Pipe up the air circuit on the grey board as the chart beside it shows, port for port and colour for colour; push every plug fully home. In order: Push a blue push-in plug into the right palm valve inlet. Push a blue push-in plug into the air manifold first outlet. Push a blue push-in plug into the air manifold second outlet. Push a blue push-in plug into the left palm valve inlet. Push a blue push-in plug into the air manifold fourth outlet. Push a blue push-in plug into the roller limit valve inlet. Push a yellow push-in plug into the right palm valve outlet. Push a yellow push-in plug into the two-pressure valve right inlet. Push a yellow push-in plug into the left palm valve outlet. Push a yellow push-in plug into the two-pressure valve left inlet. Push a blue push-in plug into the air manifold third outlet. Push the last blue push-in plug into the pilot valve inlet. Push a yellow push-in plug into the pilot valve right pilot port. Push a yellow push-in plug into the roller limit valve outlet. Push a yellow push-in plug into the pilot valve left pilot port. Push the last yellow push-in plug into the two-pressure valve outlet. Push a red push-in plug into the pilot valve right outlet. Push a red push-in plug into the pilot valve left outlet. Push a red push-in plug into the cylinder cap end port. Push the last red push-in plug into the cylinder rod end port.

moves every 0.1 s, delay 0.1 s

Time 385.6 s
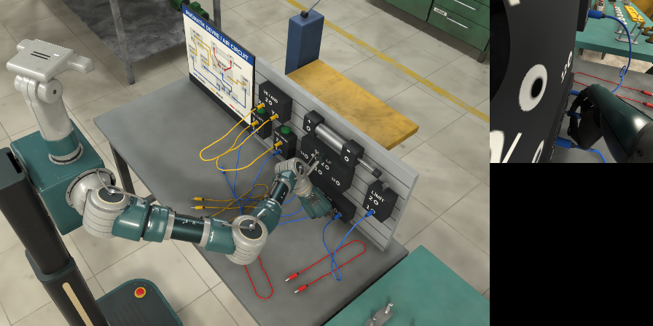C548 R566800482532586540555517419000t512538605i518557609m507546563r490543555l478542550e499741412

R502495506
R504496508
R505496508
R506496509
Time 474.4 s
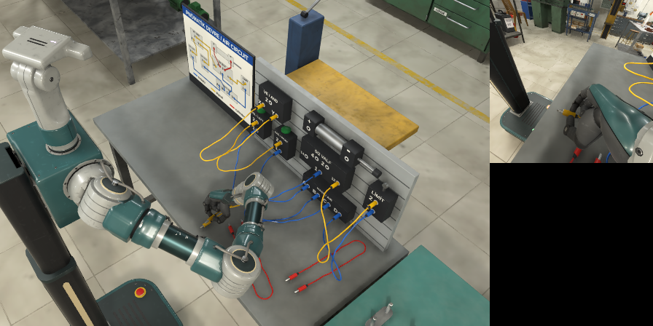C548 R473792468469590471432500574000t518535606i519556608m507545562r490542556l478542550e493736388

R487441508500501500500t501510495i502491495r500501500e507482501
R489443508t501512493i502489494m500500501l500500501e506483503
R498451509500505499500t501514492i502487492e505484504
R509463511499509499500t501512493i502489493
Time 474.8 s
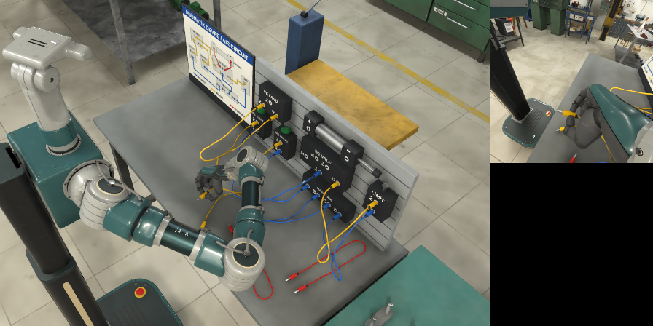C548 R468768471469591472433500574000t518535606i519556608m507545562r490543556l478542550e496728388

R522478512499515500500t501510495i501491495m500501499
R533491513499521500500t501509495i497492495
R538501512498527499500
R538505510498531499500t502510494i501491495m500500501
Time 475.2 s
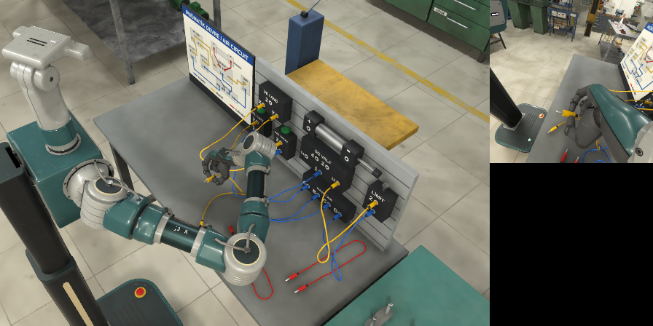C548 R476757476464591477450502586000t517535606i519556608m506546562r490543556l478542551e497723388

R534506508499533499500t502512493i502489494
R529506507499535499500t503514492i503488493
R524506506499536498500t503516491i503486492e492491478
R523506505499536498500t503517489i504484490e492490480
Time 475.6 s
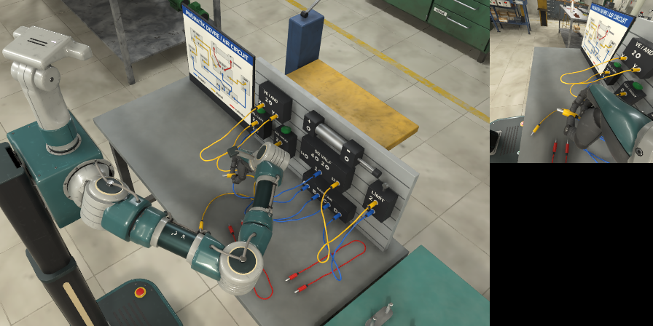C548 R491759480457590494494504600000t518535606i519556608m506546563r490543556l478542551e495722381

R523505505499536499500t502519488i504483488e493492483
R523505506499536500500
R522504506499536499500
R520504505499536499500
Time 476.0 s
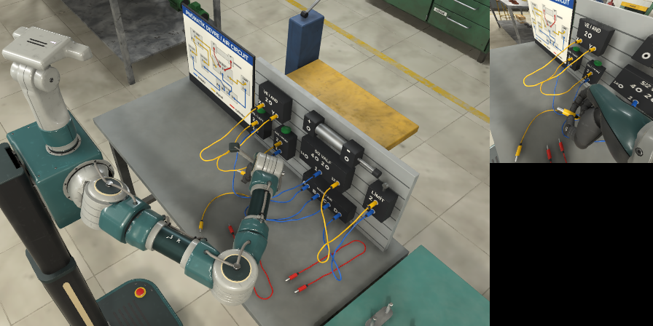C548 R502761483459590515545506589000t518536606i519556608m506546563r490543556l478542551e492719374

R518504505499537499500
R516504505499537500500
R514503505500536500500
R512502504500536499500
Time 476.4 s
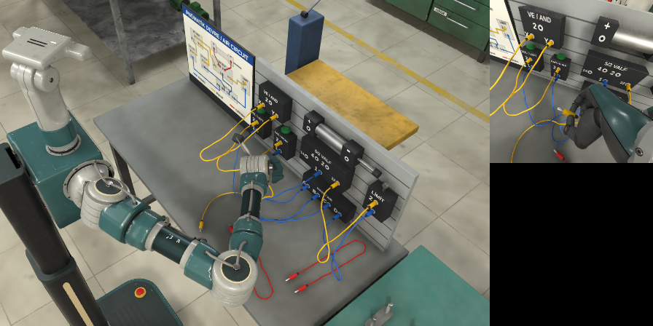C548 R510763486471590532583507555000t518536606i519556608m506546563r490543556l478542551e492719374

R511502504500537499500
R511502504499537499500
R511503505499536500500e511510533
R511503505499536500500e510509537
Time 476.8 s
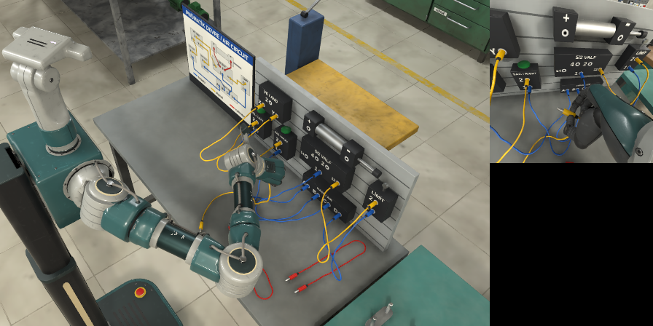C548 R517764488491590543600507506000t518536606i519556608m506546563r490543556l478542551e495724383

R510502505499537500500e509511541
R509503505499537500500e507512543
R510504506499535500500e505512543
R512504508499531500500e503510542
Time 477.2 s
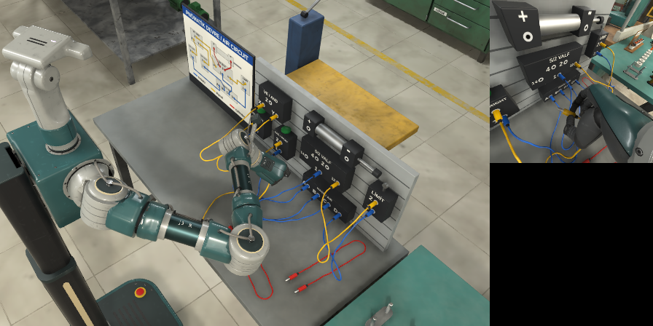C548 R523765490513590542589508456000t518536606i519556608m506546563r490543556l478542551e499728399

R515505510499526500500e501508538
R518506513500519500500t502516490i504484490e499505533
R518506515500512500500t501512493i503488493m500500499r500500499l500500499e499503527
R517507515t501509495i502491495e499501521
